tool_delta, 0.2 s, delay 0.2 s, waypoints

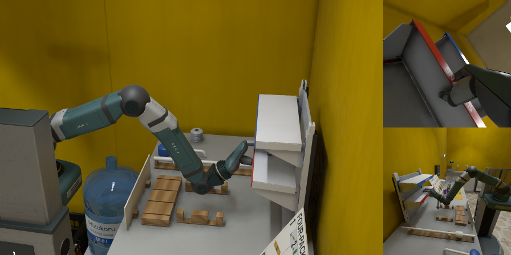R 244 742 1292, 97 -2 -24, 6 -95 31, 0, tips 20 40 123, 22 54 123, 8 51 119. Base. Camera 965, 0 45 89, 100 0 0

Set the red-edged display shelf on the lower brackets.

R501497505499501502500t500522490i499490495m497492494 B501500500
